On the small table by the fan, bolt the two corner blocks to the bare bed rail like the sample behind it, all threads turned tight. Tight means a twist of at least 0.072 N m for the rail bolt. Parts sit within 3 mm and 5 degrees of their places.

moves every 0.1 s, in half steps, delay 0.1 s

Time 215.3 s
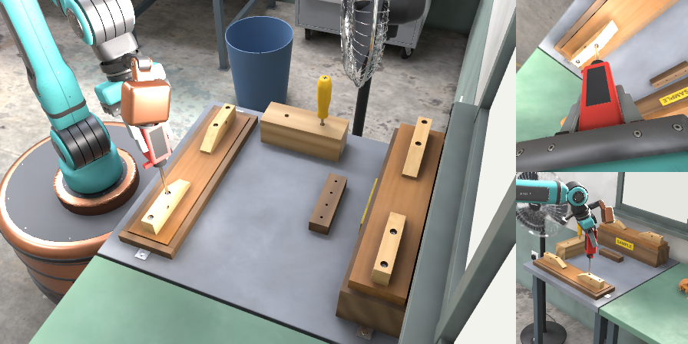C547 R451648408524593472576500565042

hold
hold
hold
hold
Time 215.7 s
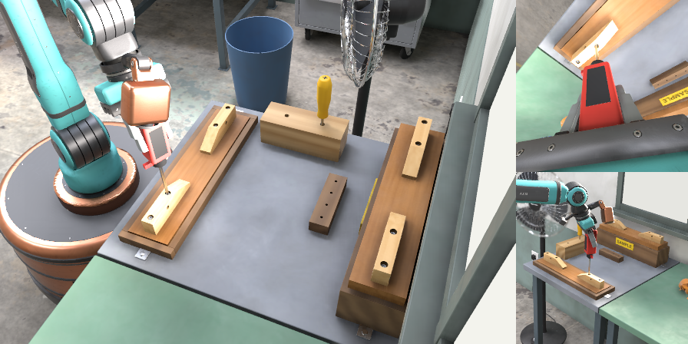C547 R451649408524593472576500565042

hold
hold
R500512500
hold
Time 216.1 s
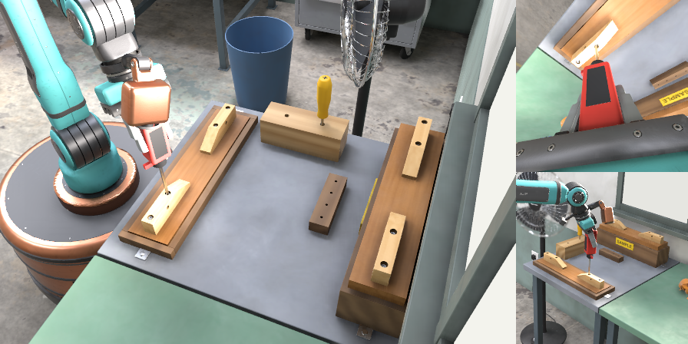C547 R451649408524593472576500565042

hold
hold
hold
hold
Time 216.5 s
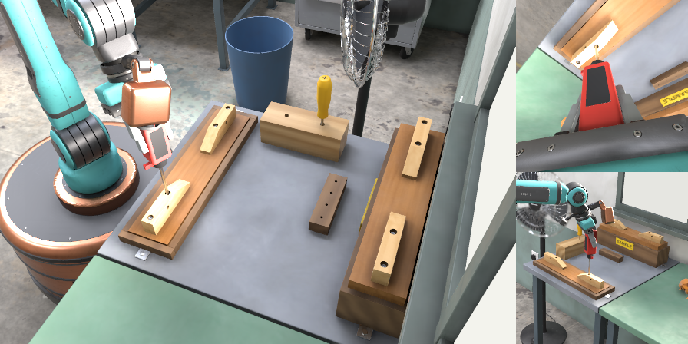C547 R451649408524593472576500565042

R498510502
hold
R498510502
hold
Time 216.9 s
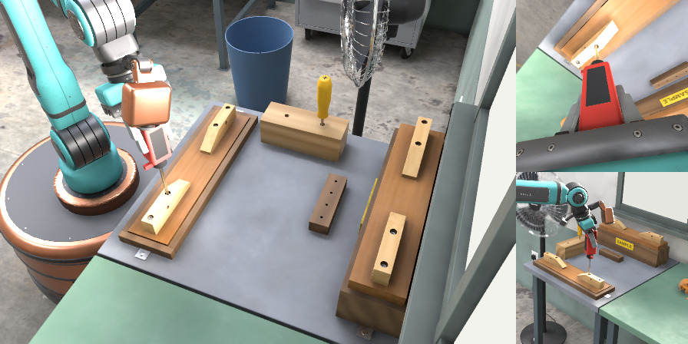C547 R451649408524593472576500565042

hold
R498510500
hold
R498510500
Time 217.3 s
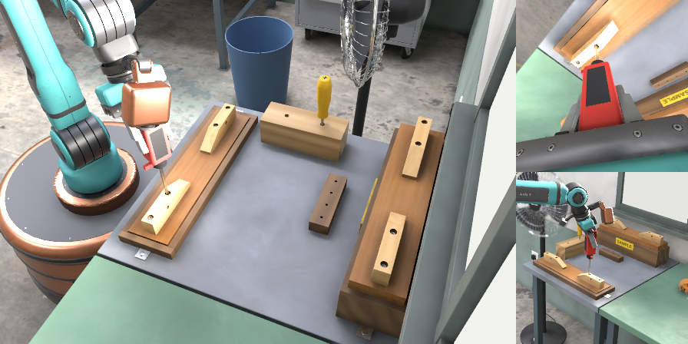C547 R451649408524593472576500565042

hold
hold
hold
hold
